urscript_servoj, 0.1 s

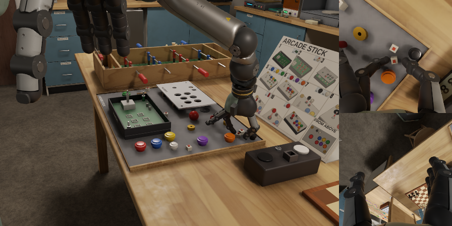R joints -39 139 48 111 -73 32 61, 493 -266 417, 0 0 -100, 0 100 0, 126, tips 0 -75 145, 23 74 147, 0 74 147, -23 74 147. L joints 75 12 -127 27 -59 13 -88, 677 341 32, 6 22 -97, 90 -43 -5, 24, tips 0 22 145, 23 -101 131, 0 -20 146, -23 -101 131. Torso joints 852. Base. Camera 655 -545 507, -20 88 -44, 97 23 2
servoj([-0.6797, 2.4219, 0.8459, 1.9428, -1.2776, 0.5598, 1.0665]) # right
rq_move(0) # right
set_thumb([0.000, -0.075, 0.145]) # right
set_index([0.023, 0.074, 0.147]) # right
set_middle([0.000, 0.074, 0.147]) # right
set_ring([-0.023, 0.074, 0.147]) # right
servoj([1.3091, 0.2060, -2.2139, 0.4753, -1.0246, 0.2259, -1.5410]) # left
rq_move(207) # left
set_thumb([0.000, 0.022, 0.145]) # left
set_index([0.023, -0.101, 0.131]) # left
set_middle([0.000, -0.020, 0.146]) # left
set_ring([-0.023, -0.101, 0.131]) # left
set_torso([0.852])
set_base([0.000, 0.000, 0.0000])

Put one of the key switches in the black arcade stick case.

servoj([1.3118, 0.2114, -2.2106, 0.4845, -1.0258, 0.2205, -1.5397]) # left
rq_move(206) # left
set_thumb([0.000, 0.021, 0.145]) # left
set_index([0.023, -0.103, 0.129]) # left
set_ring([-0.023, -0.103, 0.129]) # left
set_base([0.000, 0.000, -0.0003])
